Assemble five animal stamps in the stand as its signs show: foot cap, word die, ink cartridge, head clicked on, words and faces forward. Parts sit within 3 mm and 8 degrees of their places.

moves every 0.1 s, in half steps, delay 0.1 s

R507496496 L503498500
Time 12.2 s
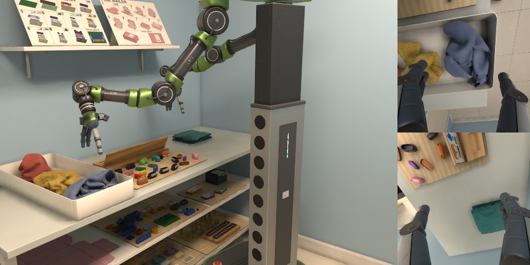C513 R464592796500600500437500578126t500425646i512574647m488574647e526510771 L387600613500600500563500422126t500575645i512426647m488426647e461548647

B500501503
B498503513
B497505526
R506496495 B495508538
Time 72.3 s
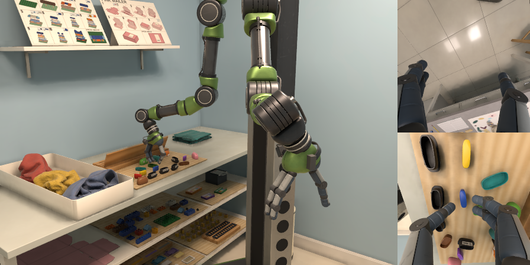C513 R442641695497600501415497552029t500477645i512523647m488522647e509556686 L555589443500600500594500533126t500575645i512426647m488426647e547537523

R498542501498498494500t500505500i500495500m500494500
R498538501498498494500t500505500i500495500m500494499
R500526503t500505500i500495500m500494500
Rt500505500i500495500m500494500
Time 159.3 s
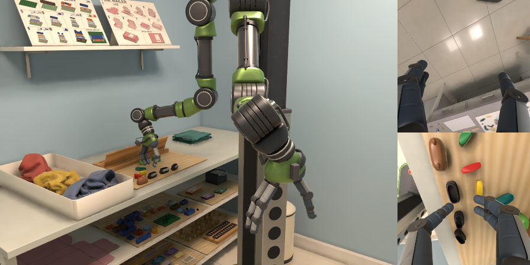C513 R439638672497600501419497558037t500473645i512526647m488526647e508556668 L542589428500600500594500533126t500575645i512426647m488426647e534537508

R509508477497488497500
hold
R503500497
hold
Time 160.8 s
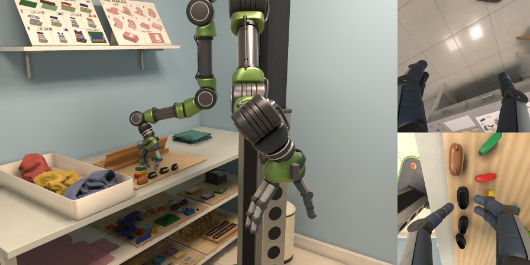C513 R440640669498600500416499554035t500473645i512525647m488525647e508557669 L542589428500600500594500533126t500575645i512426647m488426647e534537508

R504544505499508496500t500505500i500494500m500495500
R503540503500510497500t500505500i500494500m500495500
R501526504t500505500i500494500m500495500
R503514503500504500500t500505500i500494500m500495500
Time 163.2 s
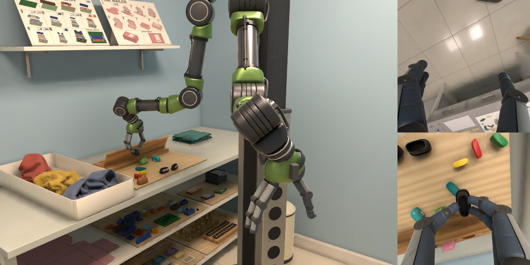C513 R414623697497600498433497426015t500483645i512515646m488516646e488555672 L541589428500600500594500533126t500575645i512426647m488426647e534537508

R423462586503380497500
R420470588501378502500
R420484588501378502500
R420504591501378502500
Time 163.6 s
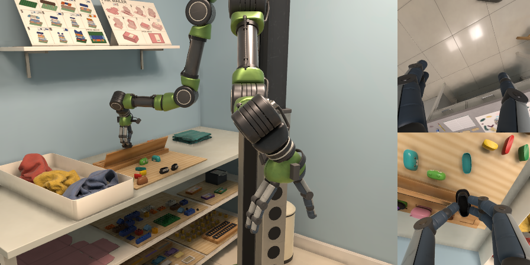C513 R402618711501600497493497400015t500483645i512515646m488516646e484555674 L542589428500600500594500533126t500575645i512426647m488426647e534537508

R423526589501378502500
R431548585501380504500
R438560576501388504500
R451566565500402506500
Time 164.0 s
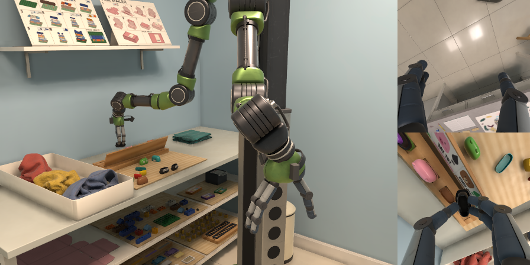C513 R391624724503600498556496417015t500483645i512515646m488516646e478553679 L541589429500600500594500533126t500575645i512426647m488426647e534537508

R462556551500428506500
R476542536500458506500
R486526520
hold
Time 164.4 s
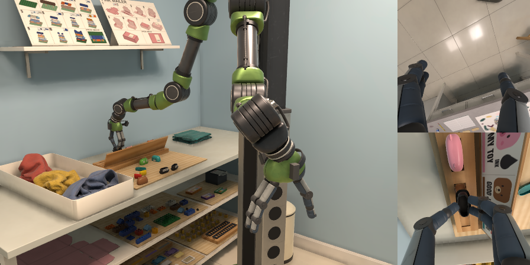C513 R386632731502600498579498438015t500483645i512515646m488516646e473551684 L542589429500600500594500533126t500575645i512426647m488426647e534537508

R498504504
hold
R501500502500500500500
R501500502
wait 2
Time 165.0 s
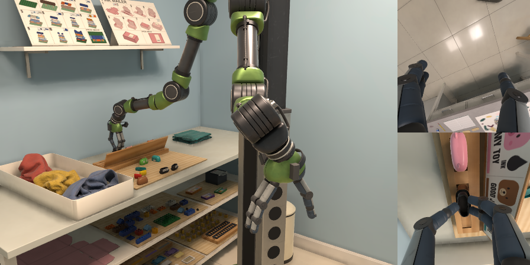C513 R385632731501600498579498439015t500483645i512515646m488516646e472550685 L542589429500600500594500533126t500575645i512426647m488426647e534537508

R501516502501502502500
R504532502504506502500
R504542502
R504540502
R503532500
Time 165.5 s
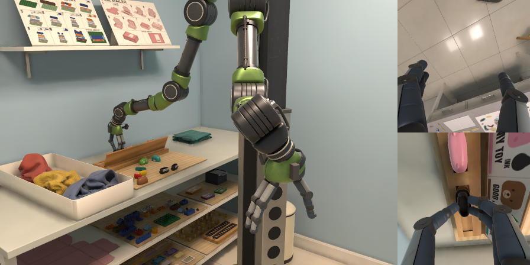C513 R385637731501600500578499437015t500483645i512515646m488516646e471550685 L542589429500600500594500533126t500575645i512426647m488426647e534537508

R503526500
hold
R501510502
hold
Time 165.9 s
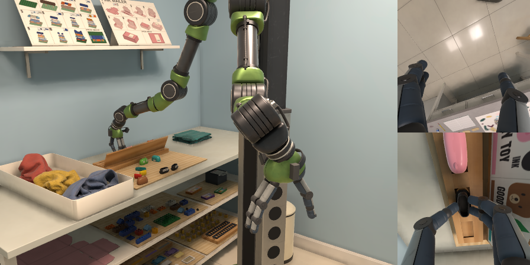C513 R386640731501600500577500437015t500483645i512515646m488516646e470549686 L542589428500600500594500533126t500575645i512426647m488426647e534537508

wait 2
R501502502t500505499i500495499m500496499
R501500502t500499500i500499500m500499500
Rt500498500i500501500m500501500
R501498502t500497500i500503500m500503500
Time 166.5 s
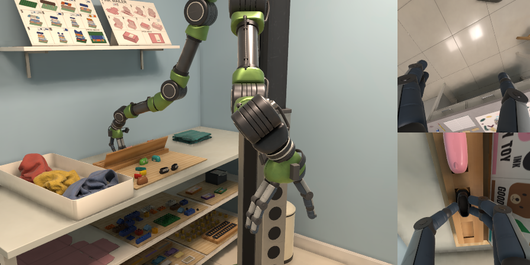C513 R386640731501600500577500437017t500482645i512516647m488517646e470549686 L542589428500600500594500533126t500575645i512426647m488426647e534537508

R501484502t500497500i500504500m500504500
R502464499t500495500i500507500m500505500
R507436486501508502500
R516418466500516500500m500503500
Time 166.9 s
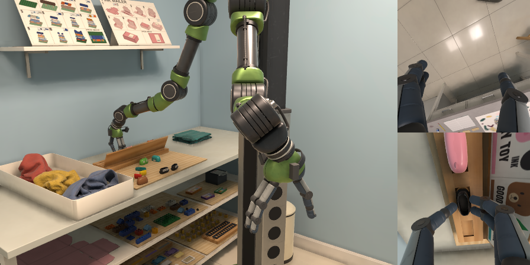C513 R385637731501600500577500437026t500478645i512521647m488521646e472550684 L541589429500600500594500533126t500575645i512426647m488426647e534537508

R528414434500526500500i500501500
R537424408500534500500
R546444385500538500500
R553464374500538500500
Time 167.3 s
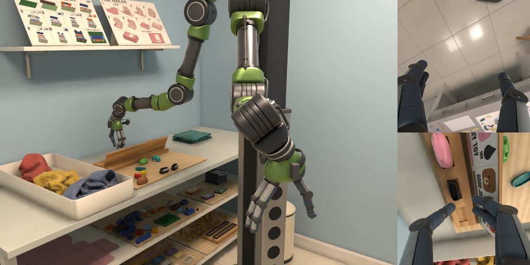C513 R389624720500600501568500426030t500476645i512523647m488523646e482554676 L542589429500600500594500533126t500575645i512426647m488426647e534537508

R556486368500538500500
R558506370500538500500
R556524371498540501500
R556538374497540500500
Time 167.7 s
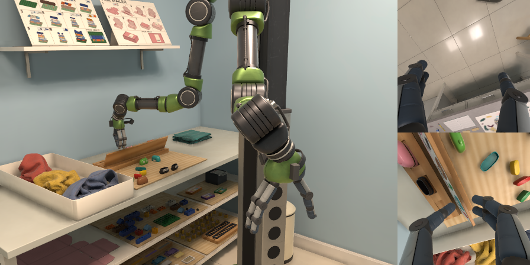C513 R397622699500600501551501414030t500476645i512523647m488523646e492556671 L542589428500600500594500533126t500575645i512426647m488426647e534537508

R554548375497538500500
R553554377499538498500
R553558377500538500500
R551558378498538501500
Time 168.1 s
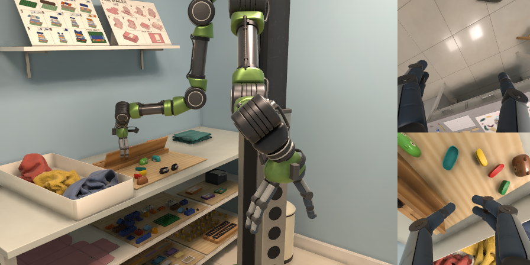C513 R406630678500600501531500405030t500476645i512523647m488523646e495556668 L542589428500600500594500533126t500575645i512426647m488426647e534537508

R549554388498536501500
R543548403498530501500
R533536428499522498500
R522524452
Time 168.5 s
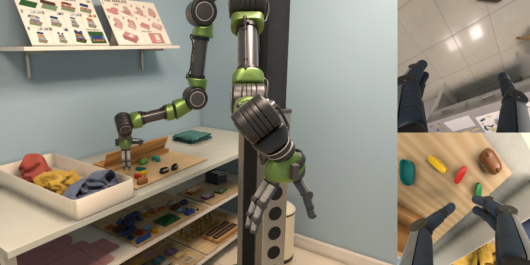C513 R413638660499600501513501401030t500476645i512523647m488523646e494556666 L542589428500600500594500533126t500575645i512426647m488426647e534537508

R513512476
R507506489
hold
hold
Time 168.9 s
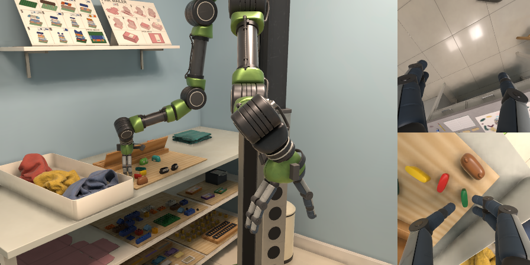C513 R415641655500600501509501400030t500476645i512523647m488523646e493556666 L542589428500600500594500533126t500575645i512426647m488426647e534537508

hold
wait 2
R501516502498498501500t500504501i500495500m500496501
R503532503
R503540503t500504500i500495500m500495500
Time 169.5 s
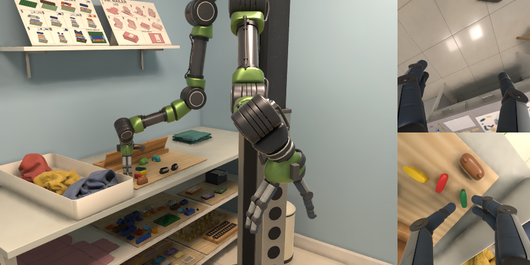C513 R415643655500600500510500400025t500478646i512520647m488521647e492556666 L542589428500600500594500533126t500575645i512426647m488426647e534537508

R503538503t500506500i500494500m500494500
R501526502t500506500i500495500m500494500
Rt500505500i500494500m500494500
Rt500506500i500494500m500494500
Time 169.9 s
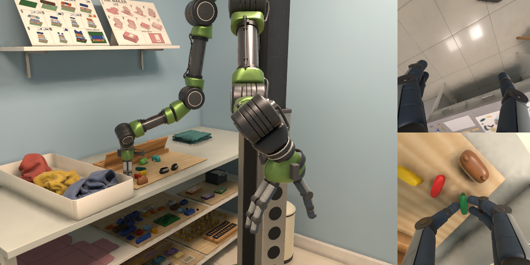C513 R415648655500600500510500400013t500484646i512514647m488515647e491556665 L542589428500600500594500533126t500575645i512426647m488426647e534537508

Rt500506500i500494500m500494500
Rt500503499i500498499m500498499
Rt500506497i500496498m500495498
Rt500507496i500495497m500495497
Rt500508496i500493497m500493497
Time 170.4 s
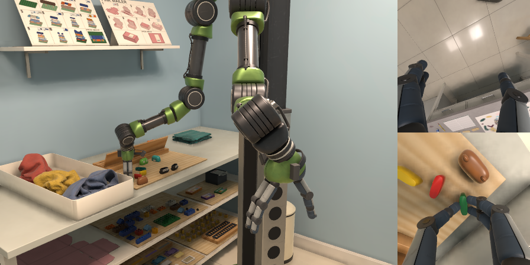C513 R415648655500600500510500401010t500486646i512513647m488513647e491556665 L542589428500600500594500533126t500575645i512426647m488426647e534537508

R500490506t500508497
R499474508
R493454522498496501500
R484436543498486501500
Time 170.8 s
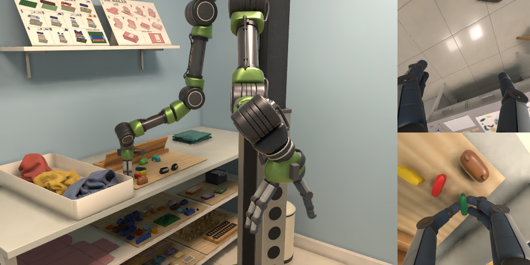C513 R415645656500600500510500401009t500486645i512513647m488513647e492556666 L542589428500600500594500533126t500575645i512426647m488426647e534537508

R473426570498478501500
R461422593500468500500
R457426610500464500500
R452430619500460500500
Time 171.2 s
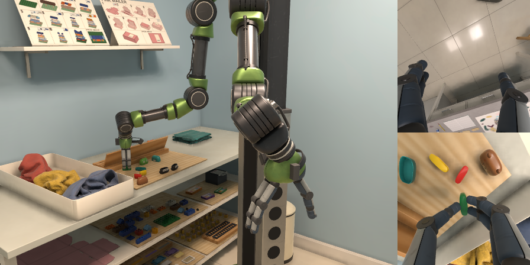C513 R409633668500600499525499403009t500486645i512513647m488513647e496556668 L542589428500600500594500533126t500575645i512426647m488426647e534537508

R450436624500460500500
R448440628500460500500
R447446629500460500500
R447454632500460500500
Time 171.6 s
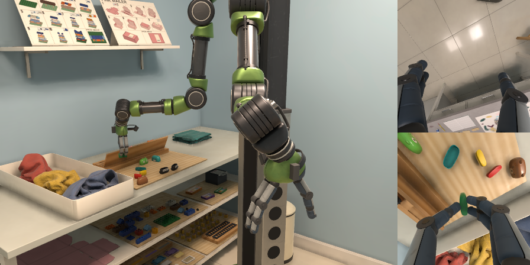C513 R401623688501600497546497411009t500486645i512513647m488513647e495556670 L542589428500600500594500533126t500575645i512426647m488426647e534537508

R445468633501460502500
R445486636501460502500
R448508636501460502500
R451530634500460500500
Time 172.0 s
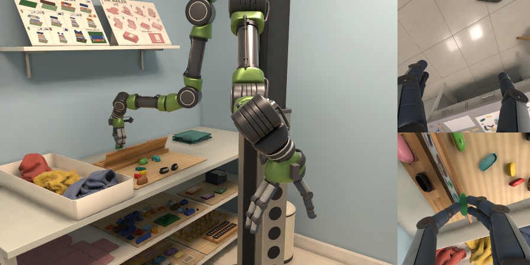C513 R393620709501600497564497423009t500486645i512513647m488513647e486555674 L542589428500600500594500533126t500575645i512426647m488426647e534537508

R456544624500462500500
R463550610500468500500
R473544586501476502500
R484532558
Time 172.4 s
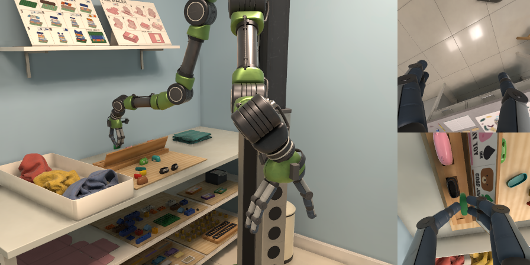C513 R386627727502600497577496437009t500486645i512513647m488513647e475552682 L542589429500600500594500533126t500575645i512426647m488426647e534537508

R493518532
R497508515
hold
R500500503500500500500
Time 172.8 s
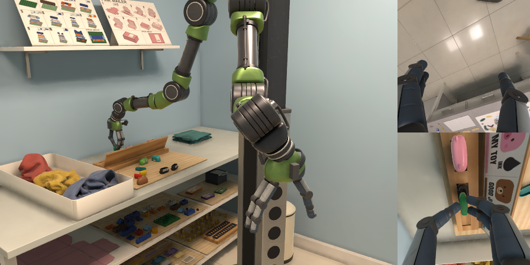C513 R385630731502600498579497439009t500486645i512513647m488513647e473550685 L542589429500600500594500533126t500575645i512426647m488426647e534537508

hold
hold
hold
hold
R504514499
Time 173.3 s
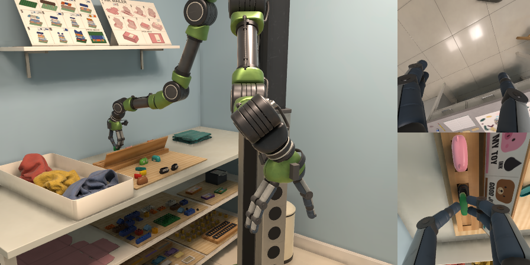C513 R385630731502600498579497439009t500486645i512513647m488513647e472550685 L542589429500600500594500533126t500575645i512426647m488426647e534537508

R504528499501502502500
R504536499
R503534500
R503526500500502500500
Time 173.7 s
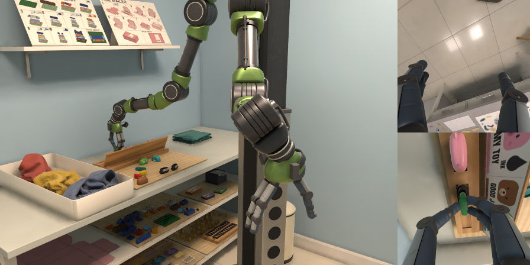C513 R385634731502600498579498438009t500486645i512513647m488513647e471550685 L542589429500600500594500533126t500575645i512426647m488426647e534537508

R503520500
R503514500
hold
hold
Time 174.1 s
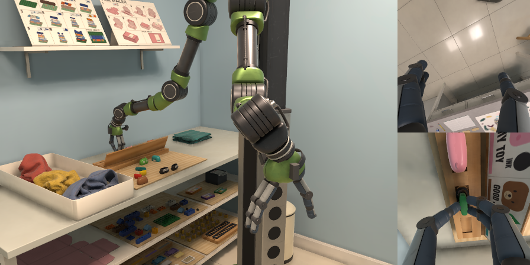C513 R386637731502600498578497438009t500486645i512513647m488513647e471550685 L542589429500600500594500533126t500575645i512426647m488426647e534537508

hold
hold
Rt500503499i500497499m500496499
R501500502t500500499i500499500m500499500
Rt500499500i500502500m500502500
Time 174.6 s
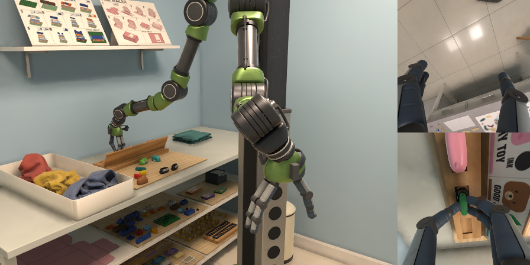C513 R386637731502600498578498438011t500485645i512513647m488513647e470549685 L542589429500600500594500533126t500575645i512426647m488426647e534537508

R501498502t500498500i500503500m500503500
R501484502t500497500i500504500m500504500
R504464499t500492500i500508500m500508500
R513440484t500485500i500515500m500515500
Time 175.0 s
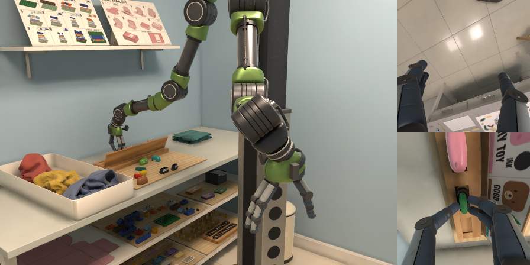C513 R385635731502600498578498438019t500481645i512518647m488518647e471550685 L542589429500600500594500533126t500575645i512426647m488426647e534537508

R524424467
R541426437500502500500t500491500
R556438411500504500500m500504499
R566458392
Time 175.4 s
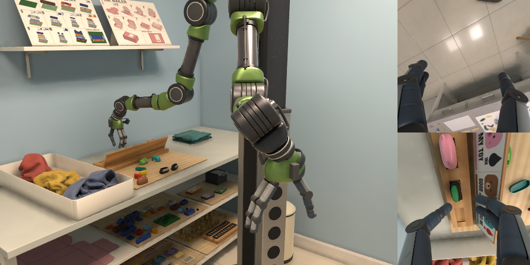C513 R390624723501600499578498437044t500469645i512530647m488530647e482554679 L542589429500600500594500533126t500575645i512426647m488426647e534537508

R571476382500504500500
R574494380500504500500
R575508381500504500500
R574522383500504500500
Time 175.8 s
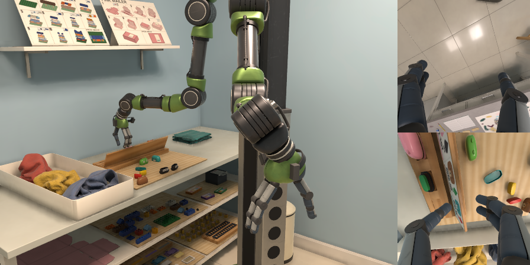C513 R401622703501600499576499435045t500468645i512530647m488531646e497556671 L542589428500600500594500533126t500575645i512426647m488426647e534537508

R572532384500504500500
R570540385
R570546385498504501500
R572548387498504501500
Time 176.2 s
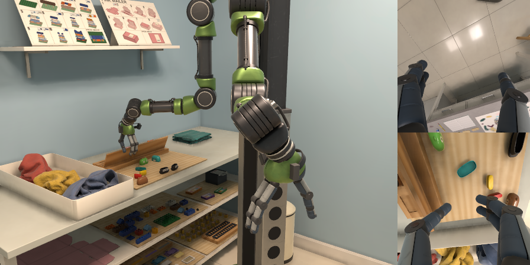C513 R412627684501600500575499434046t500468645i512531647m488531646e510556669 L542589428500600500594500533126t500575645i512426647m488426647e534537508

R572550387498504501500
R572550390500504500500
R570550391500504500500
R564546399
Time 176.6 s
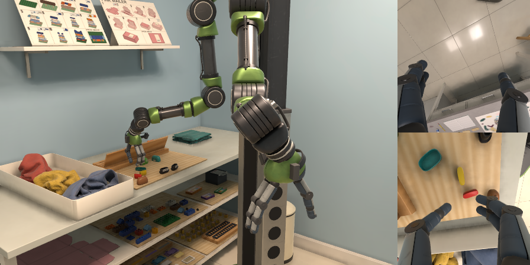C513 R423635665500600501573500432046t500468645i512531647m488531646e516556673 L542589428500600500594500533126t500575645i512426647m488426647e534537508

R557542410498502501500
R542532433498502501500
R531522456
R517512477
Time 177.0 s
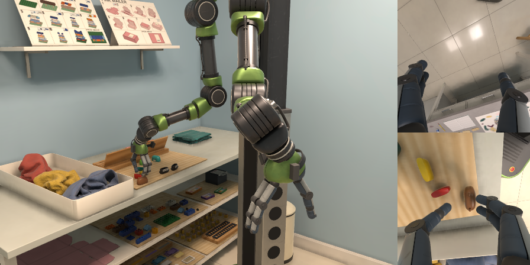C513 R430641652499600501573501431046t500468645i512531647m488531646e516555676 L542589428500600500594500533126t500575645i512426647m488426647e534537508

hold
hold
hold
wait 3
R498518501t500505500i500494500m500495500
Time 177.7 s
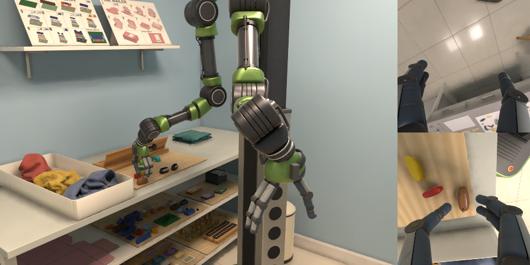C513 R431642651500600500572500431046t500468645i512531647m488531646e516555676 L542589428500600500594500533126t500575645i512426647m488426647e534537508

R498534501
R500544503499500498500t500505500i500494500
R501540504t500505500i500494500m500496500
R500526503t500505500i500494500m500496500
